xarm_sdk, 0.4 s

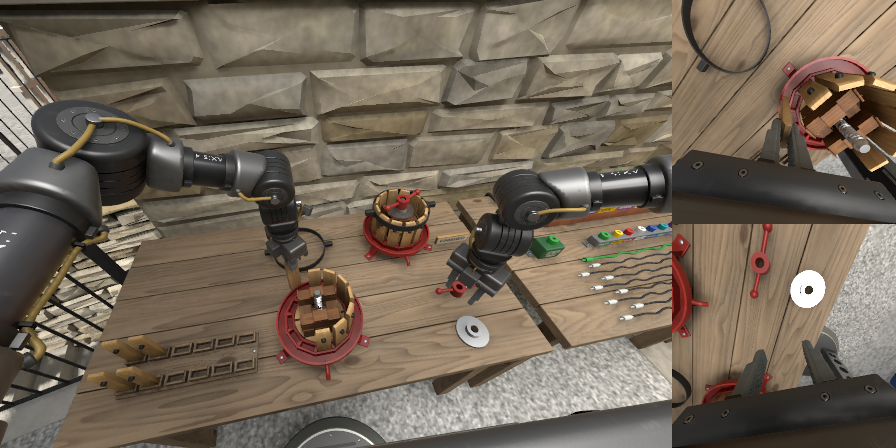R 400 -350 211, -1 1 -100, -83 -56 0, 50. L 532 64 207, 0 1 -100, -81 -58 0, 11. Base. Camera 130 -11 775, 68 -8 -73, -12 -99 0
right.set_servo_cartesian([400.4, -350.5, 210.9, 180.0, 0.5, -56.2])
right.set_gripper_position(384)
left.set_servo_cartesian([531.9, 64.3, 207.1, -179.9, 0.4, -54.2])
left.set_gripper_position(84)
base.move(0.0, 0.0, 0.0)

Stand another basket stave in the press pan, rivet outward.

right.set_servo_cartesian([400.1, -349.7, 211.2, 180.0, 0.5, -56.2])
left.set_servo_cartesian([533.9, 61.1, 207.5, -179.9, 0.4, -56.1])
left.set_gripper_position(0)
